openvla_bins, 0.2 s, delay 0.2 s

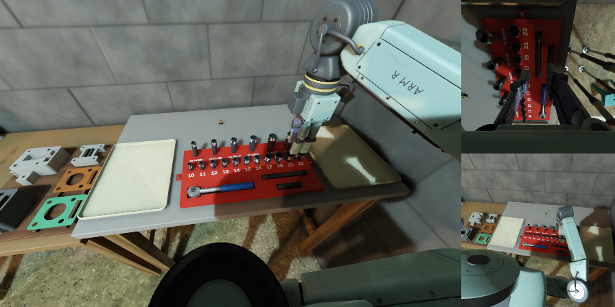R 175 -30 438, 0 69 73, 14 72 -68, 30. Base. Camera 460, 0 -69 -73

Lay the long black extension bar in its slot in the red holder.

done
